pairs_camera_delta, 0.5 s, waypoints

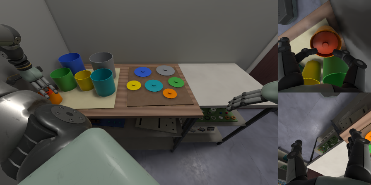R 417 81 382, 0 71 71, -76 -46 45, 126, tips 0 -75 145, 23 74 147, 0 74 147, -23 74 147. L -567 -19 636, 1 71 70, -85 -37 38, 38, tips 0 30 129, 23 -94 136, 0 -26 131, -23 -92 137. Base. Head 40 45. Camera 563, 0 -70 -71

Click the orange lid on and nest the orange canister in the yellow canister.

R: position x=+0 y=+0 z=+0 | L: position x=+0 y=-38 z=-38 rotation rx=+0.8 ry=-0.5 rz=+0.6 grip=-2 thumb thumb_x=+0 thumb_y=-3 thumb_z=+0 index index_x=+0 index_y=-8 index_z=-6 middle middle_x=+0 middle_y=+0 middle_z=+0 ring ring_x=+0 ring_y=-10 ring_z=-7 | base forward=+0 left=+0 turn_left=+0.0 | head pan=-0.2 tilt=+0.0
